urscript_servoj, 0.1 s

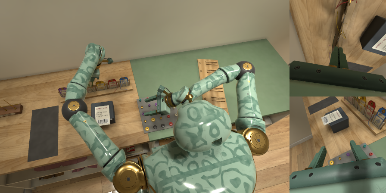R joints 116 27 -100 131 66 -45 66, 414 85 160, 24 76 -60, 95 -31 -1, 68. L joints 120 33 -104 62 -130 116 -103, 661 330 157, 6 27 -96, -100 4 -6, 1. Torso joints 205. Base. Camera 28 221 964, 48 -15 -86, -26 -97 2
servoj([2.0231, 0.4658, -1.7463, 2.2797, 1.1443, -0.7794, 1.1465]) # right
rq_move(98) # right
servoj([2.0870, 0.5677, -1.8229, 1.0897, -2.2731, 2.0248, -1.7934]) # left
rq_move(252) # left
set_torso([0.205])
set_base([0.000, 0.000, 0.0000])

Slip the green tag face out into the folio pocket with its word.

servoj([2.0228, 0.4654, -1.7465, 2.2787, 1.1445, -0.7787, 1.1456]) # right
servoj([2.0640, 0.5685, -1.8169, 1.0899, -2.2734, 2.0020, -1.7771]) # left
rq_move(255) # left
set_base([0.000, 0.000, 0.0003])
